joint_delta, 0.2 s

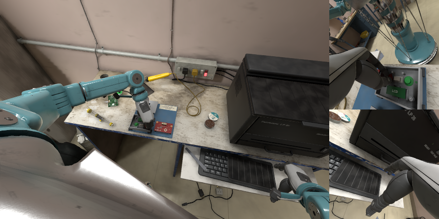R joints 2 29 -19 123 8 -74 31, 412 -232 68, 0 0 -100, 100 0 0, 96, tips 15 -12 123, 21 106 124, 4 106 125. L joints 36 49 -47 82 92 -82 -101, 382 293 29, 1 2 -100, 44 90 3, 0, tips 14 -35 124, 16 -55 125, 6 -44 66. Torso joints 330. Base. Head 31 53. Camera 123 38 627, 51 31 -80, 52 -85 0

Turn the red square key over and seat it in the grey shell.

R500500500501500499500500 L501502501505501497503500t500501500i500498500m500500500 B500500500
